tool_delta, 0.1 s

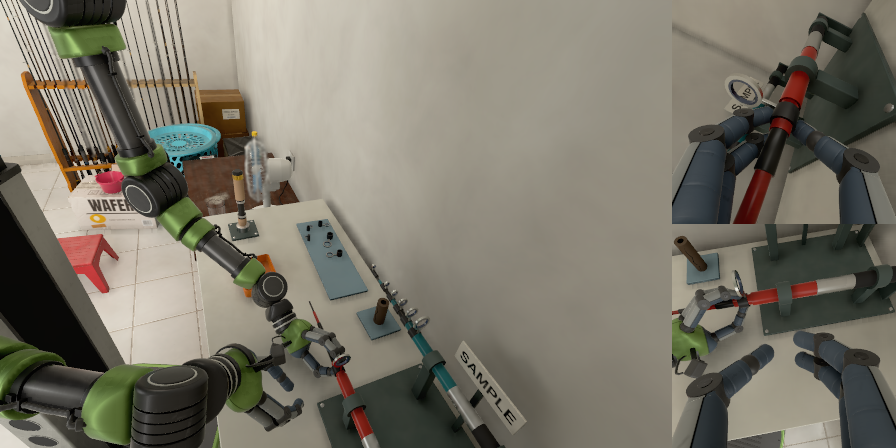R -29 571 267, 61 78 16, 29 -3 -96, 19, tips 0 -18 145, 12 18 147, -12 18 147. L 63 666 380, 79 -11 -61, -11 94 -32, 11, tips 0 16 144, 12 -18 147, -12 -7 143. Base. Camera 747, 5 61 79, 100 -9 0

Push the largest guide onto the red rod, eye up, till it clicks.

R500500500500500500499t500501500i500500500m500501500 L503501504500500500489t500489496i500516494m500501499 B500500500
